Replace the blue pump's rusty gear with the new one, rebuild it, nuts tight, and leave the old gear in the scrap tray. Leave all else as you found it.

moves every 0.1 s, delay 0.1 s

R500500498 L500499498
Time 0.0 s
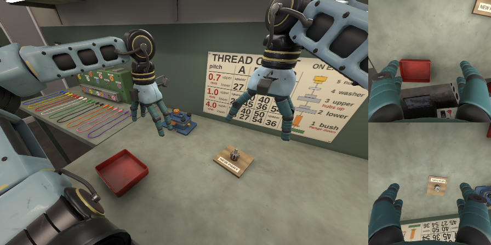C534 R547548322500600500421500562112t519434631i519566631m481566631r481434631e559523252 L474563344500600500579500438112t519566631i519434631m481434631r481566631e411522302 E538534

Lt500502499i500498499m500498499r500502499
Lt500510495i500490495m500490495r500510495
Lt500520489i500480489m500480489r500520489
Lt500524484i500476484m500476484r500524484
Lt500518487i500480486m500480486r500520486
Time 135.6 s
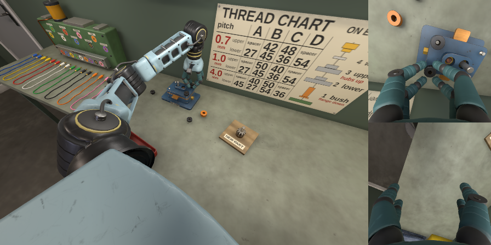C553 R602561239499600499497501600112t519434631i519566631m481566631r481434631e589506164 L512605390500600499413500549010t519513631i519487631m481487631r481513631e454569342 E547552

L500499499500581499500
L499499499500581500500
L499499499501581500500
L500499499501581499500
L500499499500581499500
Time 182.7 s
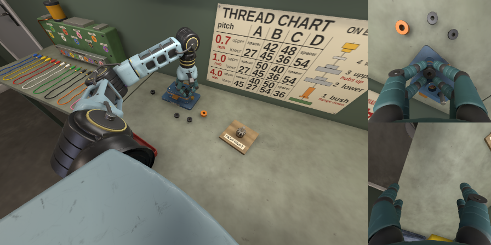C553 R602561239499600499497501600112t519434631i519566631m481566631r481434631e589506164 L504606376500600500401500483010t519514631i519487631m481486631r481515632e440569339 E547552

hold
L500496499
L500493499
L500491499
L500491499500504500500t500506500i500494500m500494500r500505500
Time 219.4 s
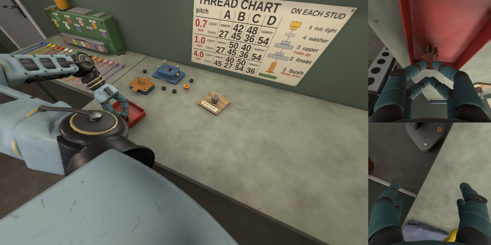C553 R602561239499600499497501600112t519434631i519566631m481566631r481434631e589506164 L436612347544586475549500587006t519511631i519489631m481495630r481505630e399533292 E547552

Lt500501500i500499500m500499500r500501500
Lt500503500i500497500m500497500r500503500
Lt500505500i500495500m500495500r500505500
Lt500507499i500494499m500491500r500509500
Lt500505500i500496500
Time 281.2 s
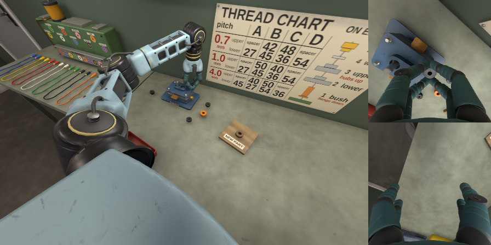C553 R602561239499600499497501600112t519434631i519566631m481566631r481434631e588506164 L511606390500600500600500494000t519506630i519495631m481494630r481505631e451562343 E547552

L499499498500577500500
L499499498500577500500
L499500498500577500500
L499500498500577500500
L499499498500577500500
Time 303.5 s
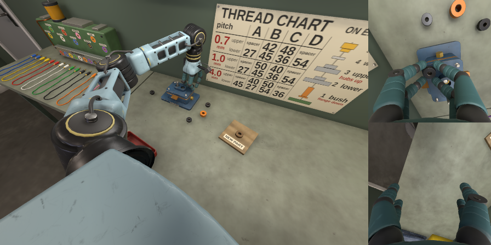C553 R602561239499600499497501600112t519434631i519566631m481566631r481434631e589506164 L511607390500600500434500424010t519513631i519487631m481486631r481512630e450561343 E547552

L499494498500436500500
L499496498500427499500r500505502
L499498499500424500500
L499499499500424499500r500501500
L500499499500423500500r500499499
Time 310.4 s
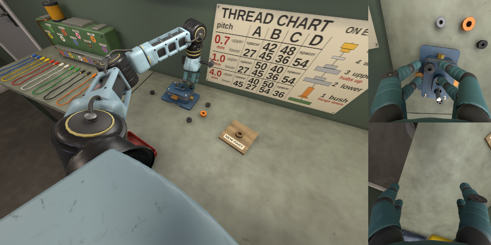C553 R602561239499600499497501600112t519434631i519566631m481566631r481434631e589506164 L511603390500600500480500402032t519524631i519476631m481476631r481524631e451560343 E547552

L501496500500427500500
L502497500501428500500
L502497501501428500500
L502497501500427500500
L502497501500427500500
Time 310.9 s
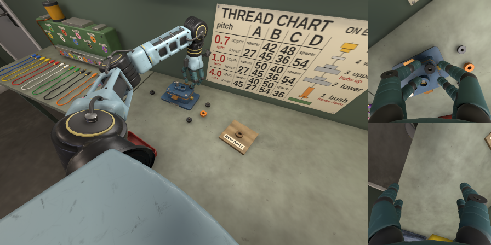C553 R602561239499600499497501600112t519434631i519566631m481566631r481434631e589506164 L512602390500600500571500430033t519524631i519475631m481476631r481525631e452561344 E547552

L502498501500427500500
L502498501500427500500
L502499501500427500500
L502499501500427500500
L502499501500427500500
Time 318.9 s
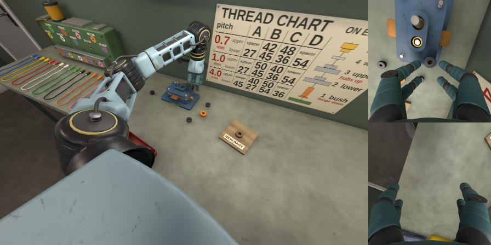C553 R602561239499600499497501600112t519434631i519566631m481566631r481434631e589506164 L515604388501600500536500593033t519525631i519476631m481476631r481524631e454565343 E547552

L493490467501548500500
L490506451500557501500
L488519441500560501500
L486528434499557501500
L486531432499552500500
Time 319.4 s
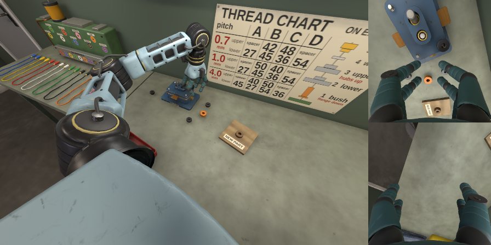C553 R602561239499600499497501600112t519434631i519566631m481566631r481434631e589506164 L512605370500600501590499545033t519525631i519476631m481476631r481524631e442563341 E547552

L487529434499544500500
L488525440499536500500
L490518450499527500500
L492513460499520500500
L494508472499512500500
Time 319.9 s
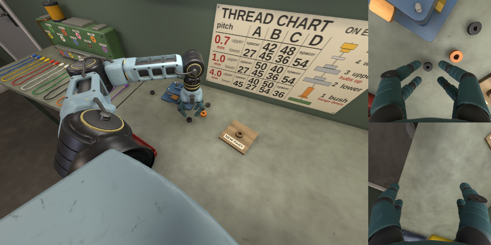C553 R602561239499600499497501600112t519434631i519566631m481566631r481434631e589506164 L507614349500600501600500498033t519524631i519476631m481476631r481524631e432560337 E547552

hold
L498501492499503500500
hold
hold
hold
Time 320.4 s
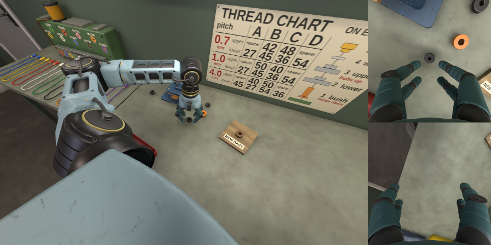C553 R602561239499600499497501600112t519434631i519566631m481566631r481434631e589506164 L506615345500600500600500492033t519524631i519476631m481476631r481524631e430559336 E547552

L500510499
L499520499
L499526499
L499524499500499500500
L499516499
hold
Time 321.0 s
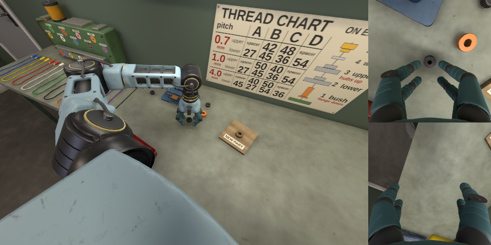C553 R602561239499600499497501600112t519434631i519566631m481566631r481434631e589506164 L506622345500600500600500492033t519524631i519476631m481476631r481524631e431561336 E547552

L499502499500500500500
Lt500495500i500505500m500505500r500495500
hold
Lt500495500i500505500r500495500
Lt500495500i500505500m500505500r500495500
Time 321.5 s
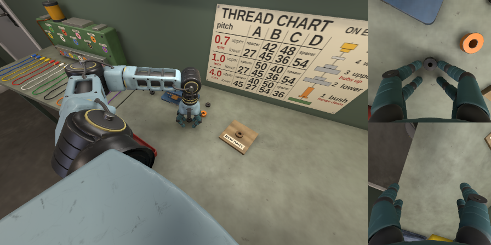C553 R602561239499600499497501600112t519434631i519566631m481566631r481434631e589506164 L506624345500600500600500492025t519520631i519479631m481479631r481521631e431562336 E547552

Lt500499500i500501500r500495500
Lm500504500r500495500
Lm500504500r500495500
L500500499m500504500r500495500
Lm500504500r500495500
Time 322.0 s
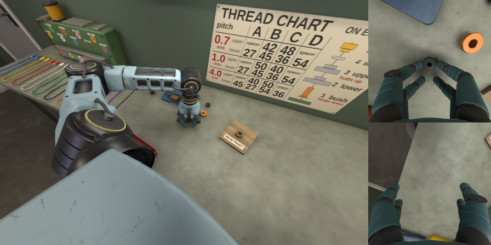C553 R602561239499600499497501600112t519434631i519566631m481566631r481434631e589506164 L506624345500600500600500492024t519520632i519480632m481484631r481514631e431562336 E547552

Lm500504500r500495500
Lm500504500r500495500
Lm500504500r500495500
Lm500504500r500495500
Lm500504500
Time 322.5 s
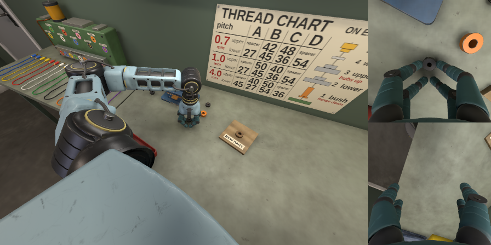C553 R602561239499600499497501600112t519434631i519566631m481566631r481434631e589506164 L506624345500600500600500492024t519520631i519479632m481490631r481507631e431562336 E547552

Lm500505500
Lt500496499i500505499m500504499r500496498
Lt500491497i500513496m500510495r500488494
Lt500487495i500520492m500517490r500481489
L499499499t500487495i500521492m500518490r500481489
L499495499i500521491r500481489
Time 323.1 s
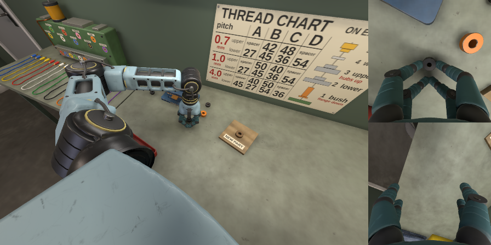C553 R602561239499600499497501600112t519434631i519566631m481566631r481434631e589506164 L506624345500600500600500492020t519517631i519481631m481493631r481504631e431562336 E547552

L499491499
L500486499
L500484499
L500487499
hold
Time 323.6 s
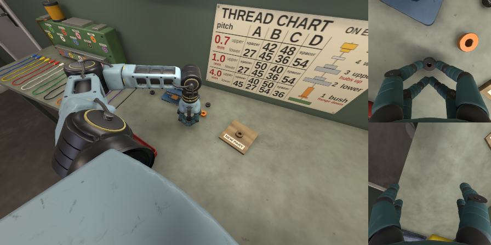C553 R602561239499600499497501600112t519434631i519566631m481566631r481434631e589506164 L506621345500600500600500492020t519517631i519481631m481494631r481504631e430561336 E547552

hold
hold
hold
L496491504500503500500
L492482511500506500500
L484473523500510500500
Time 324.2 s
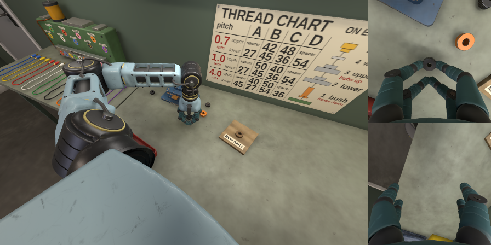C553 R602561239499600499497501600112t519434631i519566631m481566631r481434631e589506164 L506618345500600500600500491020t519517631i519481631m481494631r481504631e430559336 E547552

L476468533500512500500
L468465545500514500500
L462464554500515500500
L458467561500516500500
L455473563500516500500
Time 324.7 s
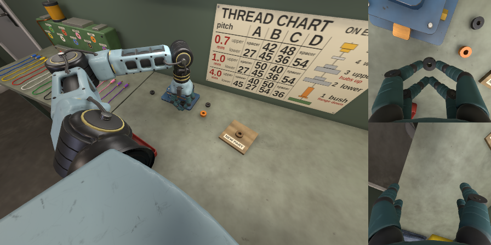C553 R602561239499600499497501600112t519434631i519566631m481566631r481434631e589506164 L496605361500600499597500474020t519517631i519481631m481494631r481504631e424552333 E547552

L458483560501516500500
L462494552501516500500
L472506538501514501500
L482514524501511501500
L491514512
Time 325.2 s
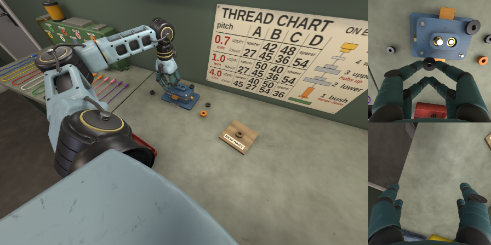C553 R602561239499600499497501600112t519434631i519566631m481566631r481434631e589506164 L482601381501600499590499456020t519517631i519481631m481494631r481504631e423551332 E547552

hold
hold
hold
L500500498501500500500
hold
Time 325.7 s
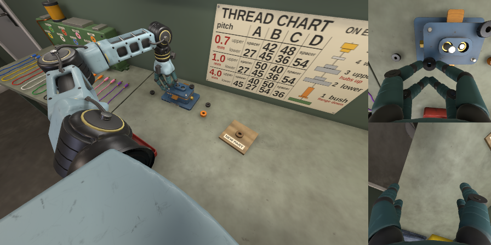C553 R602561239499600499497501600112t519434631i519566631m481566631r481434631e589506164 L480604384500600500587500451020t519517631i519481631m481494631r481504631e424552333 E547552

hold
hold
L500501499
L500503499
L500504499
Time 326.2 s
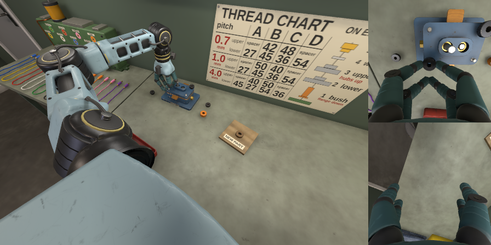C553 R602561239499600499497501600112t519434631i519566631m481566631r481434631e589506164 L480605384500600500587500451020t519517631i519481631m481494631r481504631e424552332 E547552

L500504498
L500504498
L500504498
hold
hold
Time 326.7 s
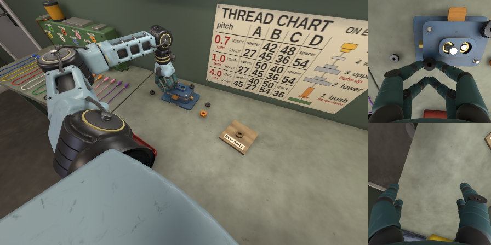C553 R602561239499600499497501600112t519434631i519566631m481566631r481434631e589506164 L480607384500600500587500451020t519517630i519481631m481494631r481504631e424552332 E547552

hold
L498500500500514500500
L496500501500527500500t500489496i500519492m500516491r500482490
L494500503500539500500
L494500504500543500500i500519493m500515492r500483491
L494500505500545500500t500490497i500518493
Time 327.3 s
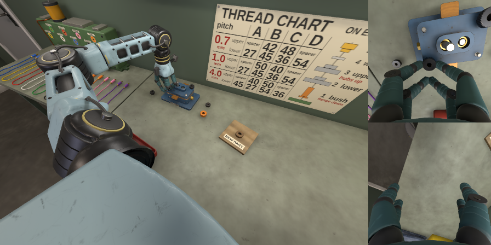C553 R602561239499600499497501600112t519434631i519566631m481566631r481434631e589506164 L479607385500600500570500429020t519518631i519481631m481493630r481504631e423552332 E547552

L495500505500545500500
L496500506500545500500r500484491
L497500506500545500500
L498500506500545500500
L499500506500545500500
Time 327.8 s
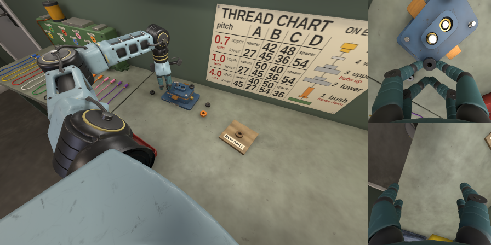C553 R602561239499600499497501600112t519434631i519566631m481566631r481434631e589506164 L477607388500600500517500401020t519518631i519481631m481493631r481504631e424552333 E547552

L500500506500545500500
L500500506500542500500t500492497i500513495m500511494r500488494
L500500504500531501500t500497499i500505498m500504498r500496498
Lt500501500i500499500m500499500r500501500
Lt500503500i500497500m500497500r500503500
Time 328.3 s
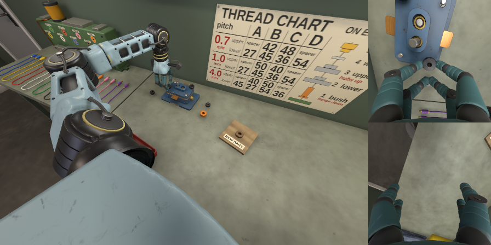C553 R602561239499600499497501600112t519434631i519566631m481566631r481434631e589506164 L477607390500600500464500407022t519518631i519480631m481492631r481505631e426554334 E547552

Lt500505500i500496500m500495500r500505500
L500499499t500508500i500492500m500487500r500517500
Lt500504500i500495500m500487500
Lt499500500i500501500
hold
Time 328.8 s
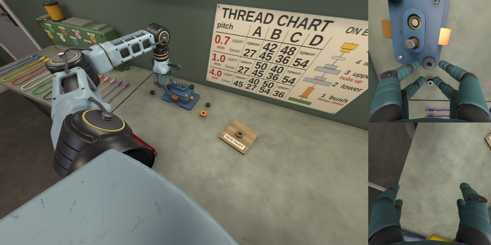C553 R602561239499600499497501600112t519434631i519566631m481566631r481434631e589506164 L477607390500600500460500408036t519525631i519474631m481482631r481518631e426554334 E547552

L505497497t500498500
L509495495t500495500i500505500m500504500r500495500
L513493494t500490500i500511500m500510500
L513492494500497500500t500493500i500507500m500504500r500495500
L510494495500477500500t500496500i500505500m500504500r500495500
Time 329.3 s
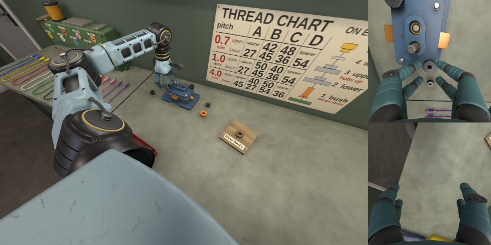C553 R602561239499600499497501600112t519434631i519566631m481566631r481434631e589506164 L480606389500600500460500408019t518517631i519482631m481483631r481519631e427555335 E547552

L506497497500454500500r500498500
L502499498500435500500t500496499i500507498m500508498r500492498
L500499499501426500500t500498500i500502500m500503500r500497500
L500499499501423500500t500497499i500505498m500505498r500494498
L500499498501422500500t500501501i500499501m500498501r500501501
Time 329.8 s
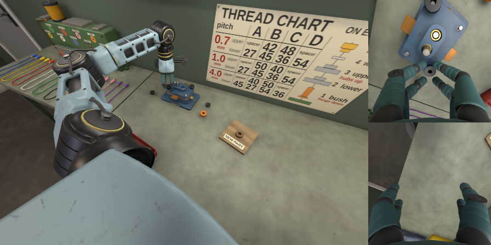C553 R602561239499600499497501600112t519434631i519566631m481566631r481434631e589506164 L482605389500600500527500404009t518513630i519488630m481488630r481512630e428556335 E547552

L500499498500422500500t500497499i500505498m500505498r500495498
L500499498500422500500t500493497i500510496m500510496r500490496e500497501
L500499499500422500500t500500501i500498501m500498501r500502501
L499499499500422500500
L499500499500422500500t500504502
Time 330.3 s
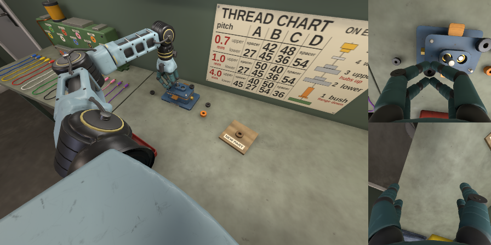C553 R602561239499600499497501600112t519434631i519566631m481566631r481434631e589506164 L482605389500600500597500477002t518510630i519492629m481491629r481509629e428555335 E547552

L499499499501422500500
L500499499501422500500
L500499499500422500500
L500499498500422500500
L500500498500422500500
